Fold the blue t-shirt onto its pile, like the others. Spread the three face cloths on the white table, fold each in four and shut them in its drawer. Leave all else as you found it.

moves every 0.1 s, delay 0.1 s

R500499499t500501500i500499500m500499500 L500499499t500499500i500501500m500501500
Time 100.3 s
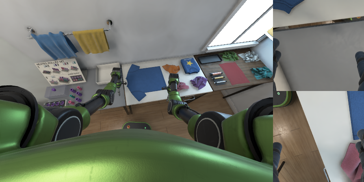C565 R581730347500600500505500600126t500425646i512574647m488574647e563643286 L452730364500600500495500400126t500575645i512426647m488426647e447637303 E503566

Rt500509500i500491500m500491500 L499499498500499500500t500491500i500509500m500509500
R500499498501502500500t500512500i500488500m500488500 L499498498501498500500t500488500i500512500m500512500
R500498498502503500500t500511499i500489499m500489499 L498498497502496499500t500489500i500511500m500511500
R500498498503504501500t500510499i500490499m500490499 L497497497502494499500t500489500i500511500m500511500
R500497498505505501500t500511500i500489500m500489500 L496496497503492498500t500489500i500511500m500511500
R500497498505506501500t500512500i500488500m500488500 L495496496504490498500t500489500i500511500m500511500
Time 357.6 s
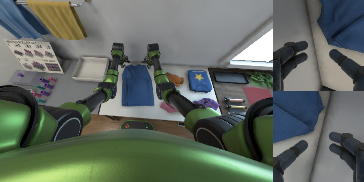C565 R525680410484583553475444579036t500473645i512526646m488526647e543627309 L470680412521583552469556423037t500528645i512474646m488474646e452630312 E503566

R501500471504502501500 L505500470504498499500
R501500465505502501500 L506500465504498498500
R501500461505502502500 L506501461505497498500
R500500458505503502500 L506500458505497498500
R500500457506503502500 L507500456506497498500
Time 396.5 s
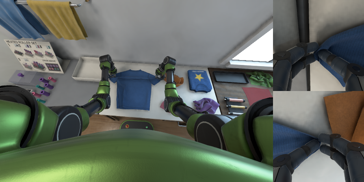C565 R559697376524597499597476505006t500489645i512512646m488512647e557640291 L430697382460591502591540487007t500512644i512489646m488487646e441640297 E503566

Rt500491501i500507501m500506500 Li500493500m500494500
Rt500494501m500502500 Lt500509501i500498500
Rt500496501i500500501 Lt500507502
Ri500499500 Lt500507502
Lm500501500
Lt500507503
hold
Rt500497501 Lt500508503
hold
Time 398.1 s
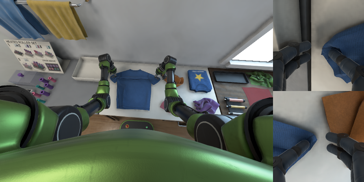C565 R559695376523597499597477504029t500475646i512521647m488521647e557640291 L430694382461592502592539488031t500528647i512479646m488479646e441640297 E503566

R498481497501501503500 L502482497501497495500t500494498
R497482494500502503500 L503483494501496494500t500494498
R493483487500502504500t500501500 L505483486501495493500
R490483478500502504500 L508483477501495493500
R485484467501502505500 L511484466501494493500
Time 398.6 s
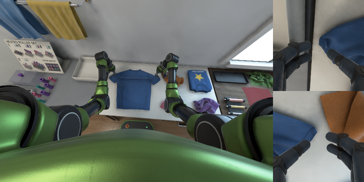C565 R558687374519598499598481502027t500477646i512521647m488521647e557641290 L431687380469595501595531494027t500523646i512479646m488479646e440641295 E503566

R483485459501502505500 L513484458501494493500
R481487454500503505500 L515486453501494493500
R480489452500503504500 L516489450501495493500
R480492452500502504500 L516492450500495493500
R480494452500502505500 L516494451500494493500
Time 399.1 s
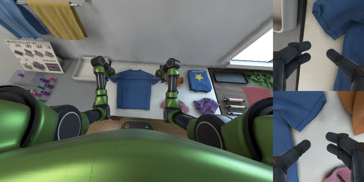C565 R550680357512599500599488498026t500478646i512521647m488521647e556648274 L438680362480598502598520503026t500523645i512479646m488479646e441648279 E503566

R481497454 L516497453500495494500
R482500455499502503500 L516500455500497495500
R483502457499501503500 L516502456499498496500
R483504457500501503500 L515504456499498496500
R483506456500501502500 L516506456500498496500
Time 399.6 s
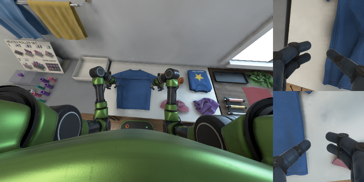C565 R541679337506600500600494495026t500478646i512521647m488521647e554652255 L445679341488599501599512509026t500523645i512479646m488479646e443652258 E503566

R482508454500501502500 L516508455500499496500
R482510454500501502500 L516510454500499496500
R483511454500501503500 L516511454500499495500
R484513456 L516512457500499496500
R485513460500501502500 L514513460499499496500
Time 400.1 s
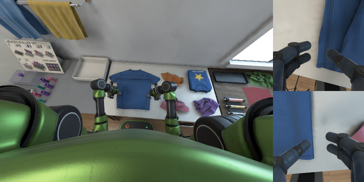C565 R533683317503600500600497494026t500478646i512521647m488521647e555651233 L453683321495600501599505511026t500523645i512479646m488479646e445650236 E503566

R487512466 L512512466499499497500
R489511471500501502500 L510511471500499497500
R492509478 L508509478500499498500
R494507484 L506507484
R497503491
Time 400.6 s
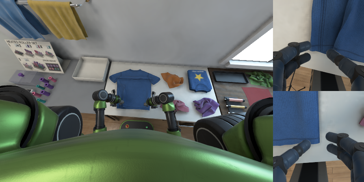C565 R527689302500600500600500492026t500478646i512521647m488521647e559647217 L458689306499600500599501513026t500523645i512479646m488479646e445645219 E503566

R499501496 L501501496
L500500499
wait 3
R500500500
L500501500
R499501500
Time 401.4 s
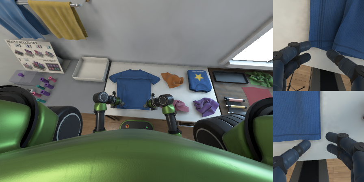C565 R526690299500600500600500492026t500478646i512521647m488521647e560646214 L459689304500600500599500513026t500523645i512479646m488479646e445644216 E503566

hold
R500500500
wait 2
R492500501 L497501500
R484501503 L493502500
R475503504 L489505501
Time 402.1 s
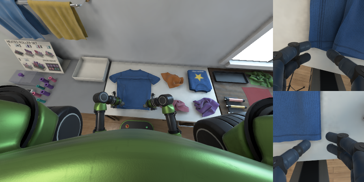C565 R526690300500600500600500492026t500478646i512521647m488521647e561646215 L459690304500600500599500513026t500523645i512479646m488479646e445645217 E503566

R471505505 L488508501
R473508504 L489510501
R478510503 L491511500
R485513502 L494512500
R490515501 L496513500
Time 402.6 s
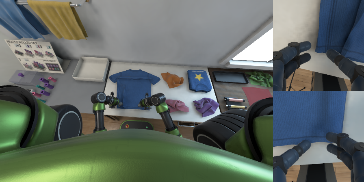C565 R514693302501600500600499492026t500478646i512521647m488521647e565648222 L454693305500600500599500513026t500523645i512479646m488479646e449645217 E503566

R495514500 L498513500
R497512499 L499510500
R499508499 L499506499
hold
hold
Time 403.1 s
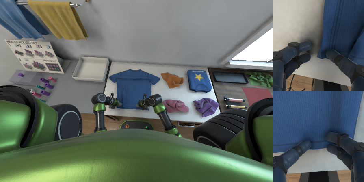C565 R511698302500600500600500492026t500478646i512521647m488521647e565648223 L453698305500600500599500513026t500522645i512479646m488479646e449645218 E503566

R500502500 L500502500
Rt500506500i500495500m500495500 Lt500496500i500505500m500504500
R498502500 L502502500
R497502500t500506500i500495500m500495500 L503502499t500496500i500505500m500504500
R496502500t500506500i500495500m500495500 L504502499t500496500i500505500m500504500
R496502500t500506500i500495500m500495500 L504502499t500497501i500505500m500504500
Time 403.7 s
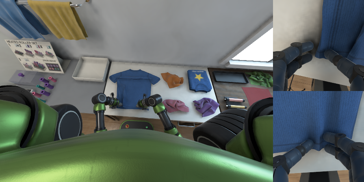C565 R511698302500600500600500492016t500484646i512516647m488517646e565648223 L453698305500600500599500513018t500518645i512483647m488483646e449645218 E503566

R496502500t500505500i500495500m500495500 L504502499t500497501i500505500m500504500
R496502500t500505500i500495500m500496500 L504501499t500497501i500505500m500504500
R496502500t500505500i500495500m500496500 L504502499t500497501i500505500m500504500
R496502499t500505500i500495500m500496500 L504502499t500497501i500505500m500505500
Rt500505500i500495500m500496500 Lt500497501i500505500m500505500
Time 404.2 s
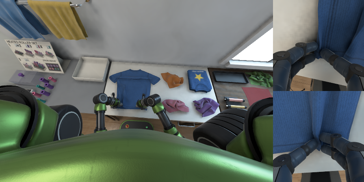C565 R509698302500600500600500492001t500492645i512510647m488510646e566648225 L455698305500600500599500513005t500512645i512490647m488488646e448645217 E503566

R499502499t500505500i500494500m500495500 Lt500496501i500505500m500505500
Rt500501500i500498500m500495500 Lt500496501i500506500m500505500
Ri500498499m500494499 Lt500496500i500506499m500505500
Rt500501499m500493499 Lt500501500i500506499m500506500
Rt500504498i500495498m500497498 Lt500497499i500505498m500503499
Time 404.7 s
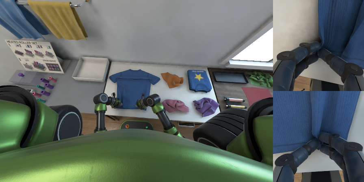C565 R508698302500600500600500492000t500493647i512509648m488508648e566648225 L456698305500600500599500513000t500507646i512495648m488494647e447645217 E503566

Rt500514493i500488495m500490495 Lt500487494i500512494m500510495
Rt500523487i500481491m500483491 Lt500478488i500518490m500516491
Rt500527484i500478489m500479489 Lt500474484i500522487m500520488
Lt500475485i500522488m500519489
hold
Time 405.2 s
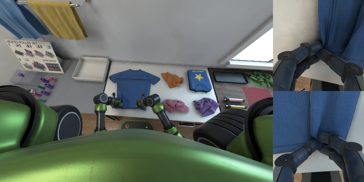C565 R508698302500600500600500492000t500495645i512507647m488506646e566648225 L456698305500600500599500513000t500505644i512496647m488497646e447645217 E503566

R501500499 L501499499
R501496499 L501496498
R501490498 L501490498
R501484498 L501484498
R501479497 L502480497
R501477497 L503478497
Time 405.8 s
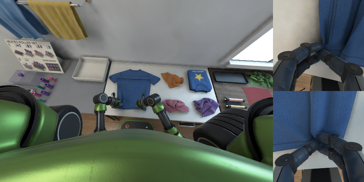C565 R509695302500600500600500492000t500495645i512507647m488506646e566648224 L456695304500600500599500513000t500504644i512496647m488497646e447644216 E503566

R501477496 L503478496
R502477495 L503478495
R503477494 L503478494
R503477493 L504478493
R504478492 L504479492
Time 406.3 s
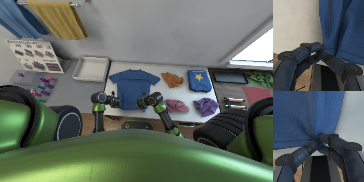C565 R509685300500600500600500492000t500495645i512507647m488505646e566648224 L458685302500600500599500513000t500504644i512496647m488497646e446644215 E503566

R504479491 L504480491
R504482492 L504483492
R503486494 L503487493
R502491496 L502492496
hold
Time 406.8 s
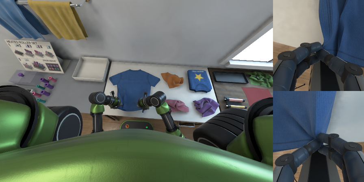C565 R511676297500600500600500492000t500495645i512507647m488505646e567648223 L459677299500600500599500513000t500504644i512496647m488497646e445643214 E503566

hold
hold
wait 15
R504499499 L503500499
R509499498 L507500498
R515500497 L513500497
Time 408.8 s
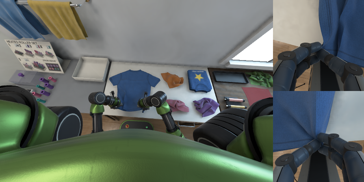C565 R512675296500600500600500492000t500496645i512507647m488506646e567648223 L460676299500600500599500513000t500504644i512496647m488497646e445643213 E503566

R519501496 L516500496
R522501495 L519501495
R523502494 L520502495
R520503494 L517503494
R515504494 L513504494
